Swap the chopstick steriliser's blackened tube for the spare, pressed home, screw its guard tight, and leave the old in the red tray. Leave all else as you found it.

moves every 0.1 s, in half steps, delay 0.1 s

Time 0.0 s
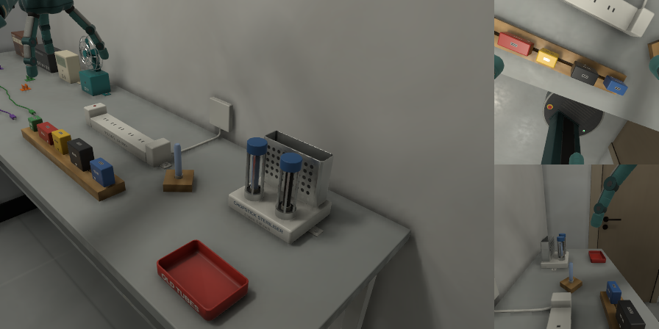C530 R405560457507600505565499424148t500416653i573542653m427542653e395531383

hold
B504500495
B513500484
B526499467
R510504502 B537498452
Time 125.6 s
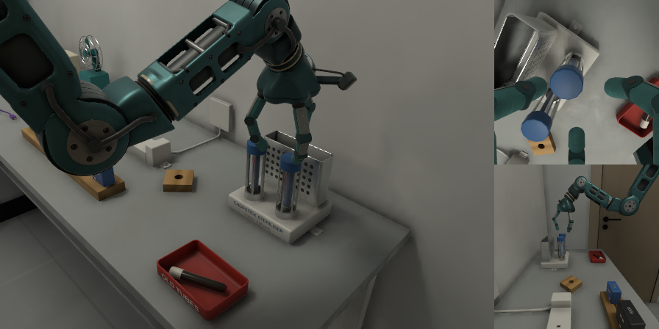C530 R519578401510599507437511424066t500458652i535520652m465520653e453550349

R453470456516488474500
R454472460516488474500
R463478466513492479500
R472484477509494486500
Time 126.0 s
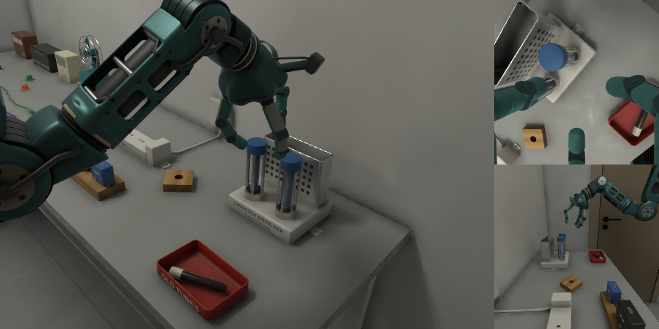C530 R510571392528594521447533422066t500459652i536521652m465520652e436556336

R486492488504498493500
R497498497
R501500501500500500500
hold
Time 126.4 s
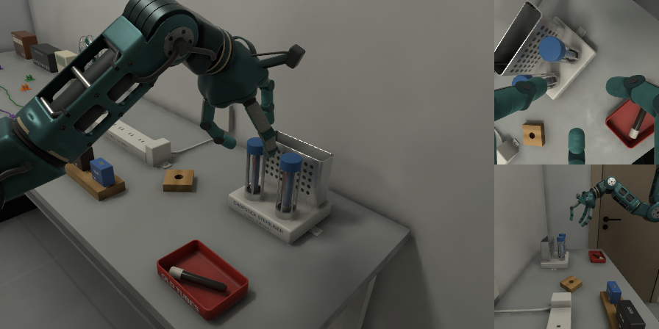C530 R506568388534591526452540422066t500459652i536521652m464521652e429556331

hold
hold
hold
hold
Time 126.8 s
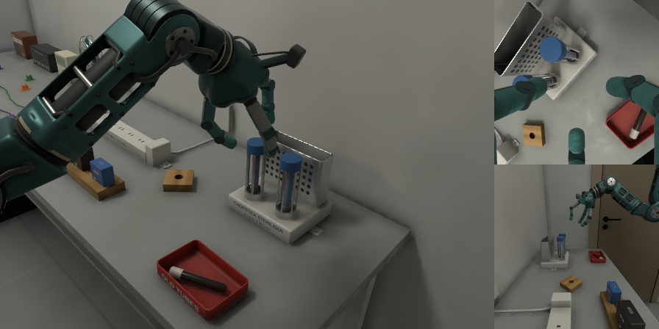C530 R506568389534591526452540422066t500459652i536521652m464521652e429556331

hold
hold
hold
hold
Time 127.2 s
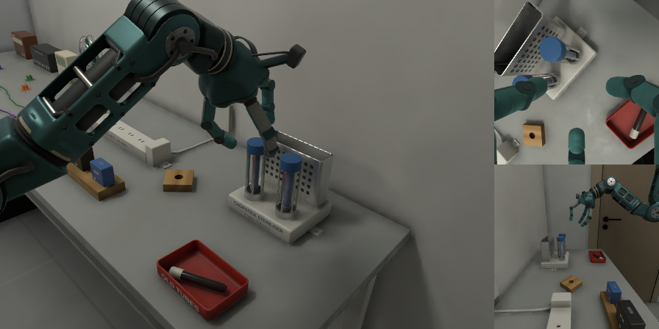C530 R506568389534591526452540422066t500459652i536521652m464521652e429556331

hold
hold
hold
hold
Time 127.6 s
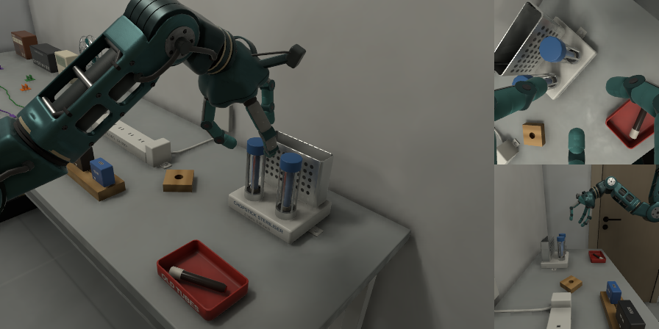C530 R506568389534591526452540422066t500459652i536521652m464521652e429556331

done
